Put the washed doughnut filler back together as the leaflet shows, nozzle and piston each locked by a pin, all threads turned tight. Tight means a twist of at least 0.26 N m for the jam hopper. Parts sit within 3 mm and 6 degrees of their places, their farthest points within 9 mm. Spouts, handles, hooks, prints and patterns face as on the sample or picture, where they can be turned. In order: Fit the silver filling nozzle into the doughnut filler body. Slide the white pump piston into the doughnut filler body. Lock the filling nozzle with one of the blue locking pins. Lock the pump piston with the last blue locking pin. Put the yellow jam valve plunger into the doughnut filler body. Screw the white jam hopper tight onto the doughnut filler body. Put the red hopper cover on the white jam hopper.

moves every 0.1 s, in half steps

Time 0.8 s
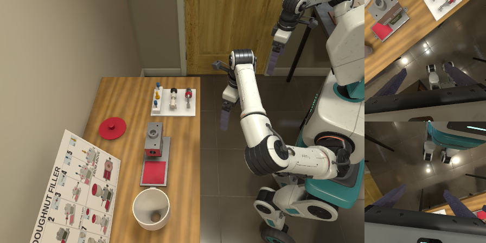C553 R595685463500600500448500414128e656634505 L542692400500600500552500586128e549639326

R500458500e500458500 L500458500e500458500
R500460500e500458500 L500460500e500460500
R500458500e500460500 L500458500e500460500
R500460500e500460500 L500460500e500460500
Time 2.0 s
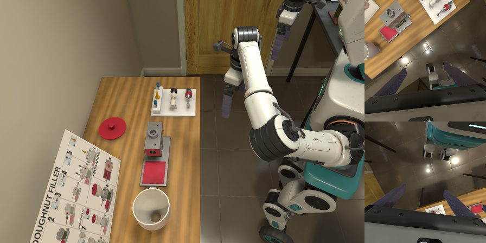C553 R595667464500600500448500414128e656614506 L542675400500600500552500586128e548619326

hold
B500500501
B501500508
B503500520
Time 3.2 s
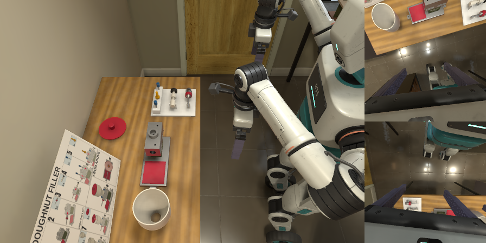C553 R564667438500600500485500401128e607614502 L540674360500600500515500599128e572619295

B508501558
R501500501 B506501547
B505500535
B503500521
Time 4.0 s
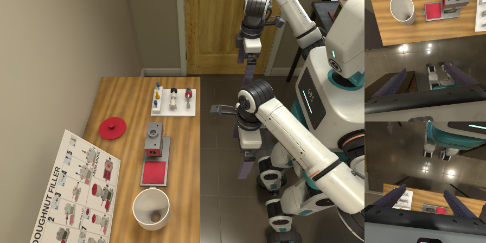C553 R551667427499600500499500400128e583614495 L537674346499600500501500600128e581619285

R493502498 B545500504
B554500505
B559500505
B562500505
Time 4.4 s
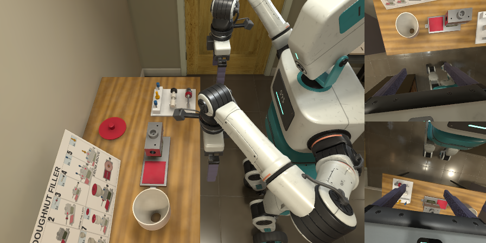C553 R526667426500600500500500400128e559614494 L513674345500600500500500600128e560619285

B562500505
B559501505
B554501505
B546500504
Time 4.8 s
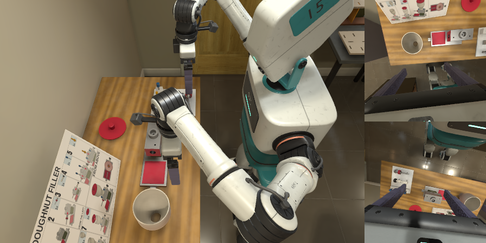C553 R499667424500600500502500400128e531614493 L488675343500600500498500600128e536619284

B535500503
B522500502
B510500501
hold
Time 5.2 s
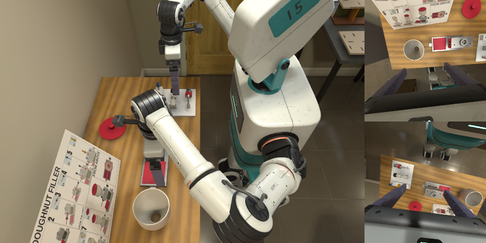C553 R491667424500600500502500400128e519614492 L480675342500600500498500600128e525619283

hold
hold
hold
hold
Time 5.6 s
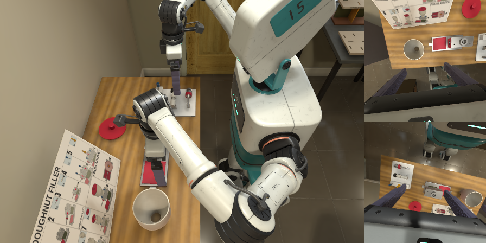C553 R491667424500600500502500400128e520614492 L481674342500600500498500600128e526619283

hold
R504518513500512500460 L489512488
R506540527500526500460 L475526474
R508562542500540500460 L458540459
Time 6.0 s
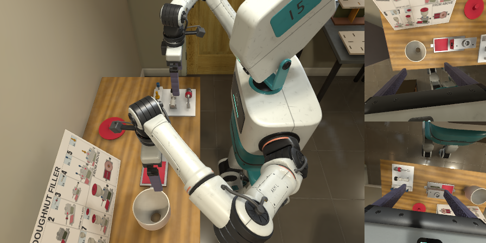C553 R492673428500600500489500401128e521616495 L477678338500600500498500600128e525621282

R510578553500550500500e524530551 L449550449
R511584557500554500500e528534553 L445556444
R511586557500554500500e528538550 L447558443
R511586557500554500500 L447562443
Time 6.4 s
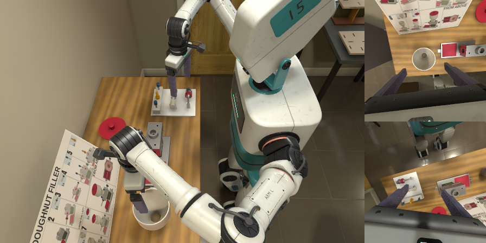C553 R494692440500600500450500413100e526624507 L465691326500600500498500600128e523628278

R511584557500554500460 L448564447
R512584559501554499468 L452566452
R512586559501556499500 L457564455e487524498
R511586557500556500500 L468550467
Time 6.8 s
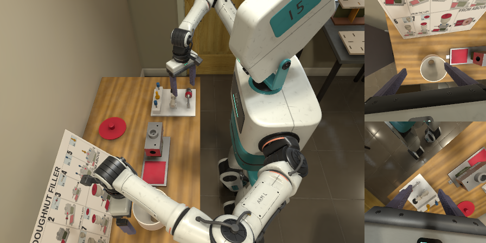C553 R497711453500600500419500441082e533635517 L455705316501600500498500600128e520635277

R511584560500554500500e539574540 L480532480
R512582562501554501500e543586539 L489516491
R512580564501554501500e553580533
R512576567500554500500e565568528
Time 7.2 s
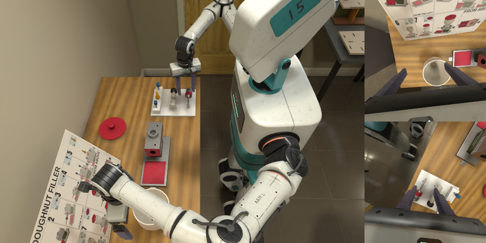C553 R500729467500600499402500479057e543653526 L453708314500600500498500600128e519637277

R513568566501550499500e561556520
R511550552503538500500e549536513
R507532534501524501500e532522506
R502516517501512501500
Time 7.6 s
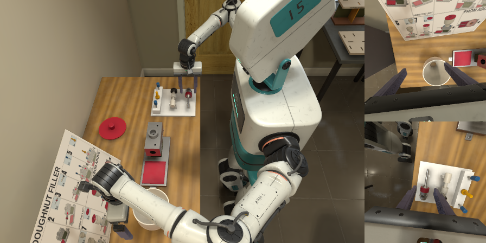C553 R502739477500600500400500504057e555662529 L453708314500600500498500600128e519637277

hold
hold
hold
hold
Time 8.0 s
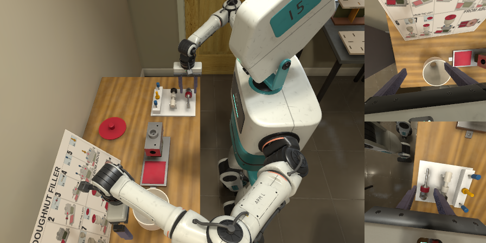C553 R502739477500600500400500505057e555662529 L453708314500600500498500600128e519637277

R500516500
R501532501
R500538503
R499538501
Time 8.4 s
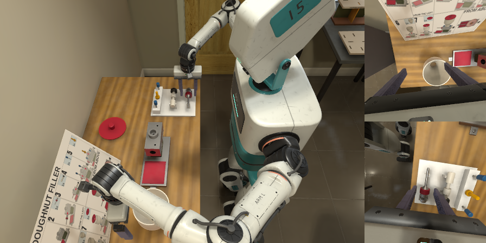C553 R502746477500600500400500505057e554662529 L453708314500600500498500600128e519637277

R500534500
R500528500500500500460
R500518500499500499460
R500510500500500500460
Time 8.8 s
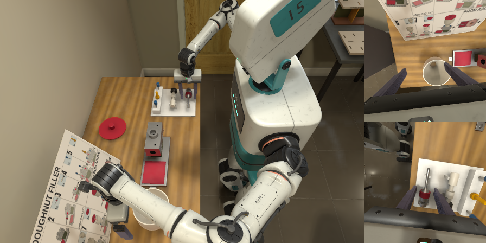C553 R502751477501600500400501505057e552662528 L453708314500600500498500600128e519637277

hold
hold
R500500500500500500463
hold
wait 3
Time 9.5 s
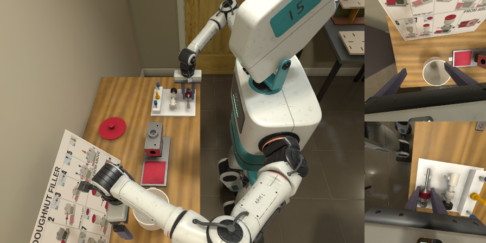C553 R502751477500600500400500505034e552662528 L453708314500600500498500600128e519637277

R500474500
R499450496
R497436481499500499500
R492434464
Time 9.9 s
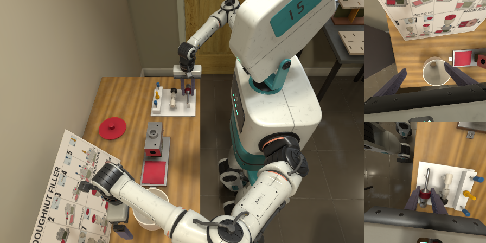C553 R501740474500600500400500505034e553662528 L453708314500600500498500600128e519637277

R485452435500500500500
R481476413e402472472
R477492400e388470458
R476500392e385470447
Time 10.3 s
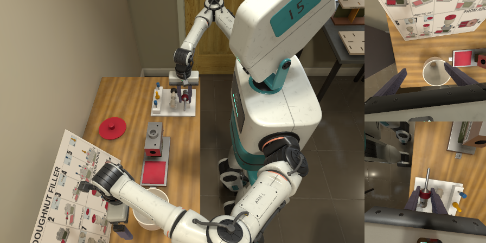C553 R497735458500600500400500505034e533655522 L453708314500600500498500600128e519637277

R475502394e390474434
R476504392e398476425
R475504391
R475500391
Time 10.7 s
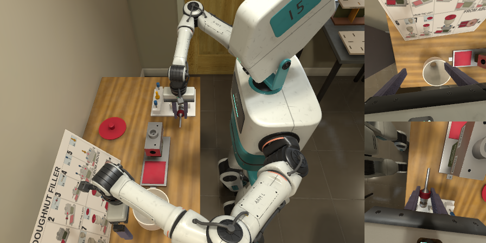C553 R492736431500600500400500505034e510650505 L453708314500600500498500600128e519637277

R476502392
R478502394
R479500393e447498402
R483500391e456498400
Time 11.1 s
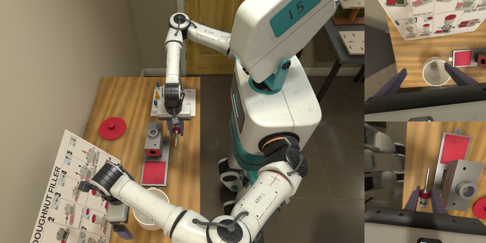C553 R488736411501600500400501505034e495650483 L453708314500600500498500600128e519637277

R483500391e465504400
R486500392e473506401
R486500392e482506398
R485498393
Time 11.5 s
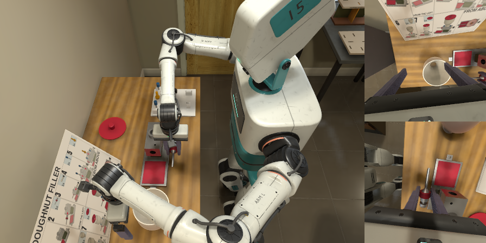C553 R484736384501600500400501505034e489651459 L453708314500600500498500600128e519637277

R483498400
R472500412
R452500441
R431500471
